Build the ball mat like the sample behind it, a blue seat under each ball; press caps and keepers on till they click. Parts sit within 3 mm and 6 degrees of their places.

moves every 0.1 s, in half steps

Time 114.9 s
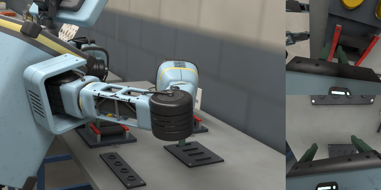C517 R527619528500600500437500578110e521573451 L462632575500600500590499544026e442574650

L498472500
L494452511500500500540
L484438538500500500540
L471436564500500500540
L463444577500500500540
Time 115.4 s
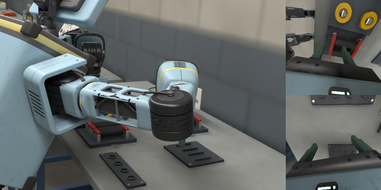C517 R527619528500600500437500578110e521573451 L457618585501600500590499544061e436568657

L462452580500500500540
L463458575500500502540
L469464564500500502527
L479476543
L489486525e471492516
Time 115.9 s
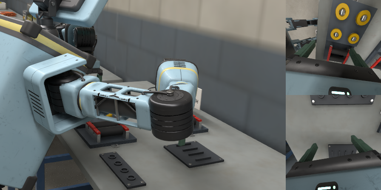C517 R527619528500600500437500578110e521573451 L449608602500600500590500544110e417564671

L496494511e487494507
Le498498500
hold
hold
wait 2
L502500498
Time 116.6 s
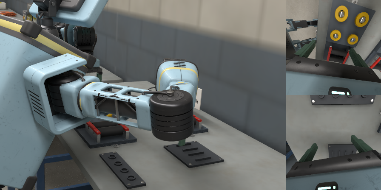C517 R527619528500600500437500578110e521573451 L449608602500600500590500544110e416564672

hold
hold
hold
hold
hold
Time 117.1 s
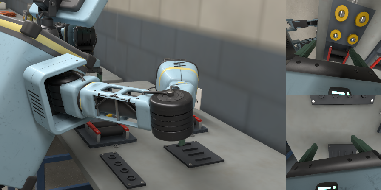C517 R527619528500600500437500578110e521573451 L449608602500600500590500544110e416564672

hold
hold
hold
hold
hold
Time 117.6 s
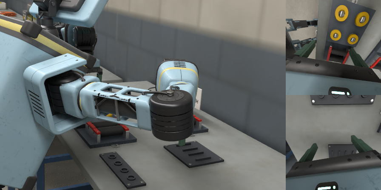C517 R527619528500600500437500578110e521573451 L449608602500600500590500544110e416564672

done
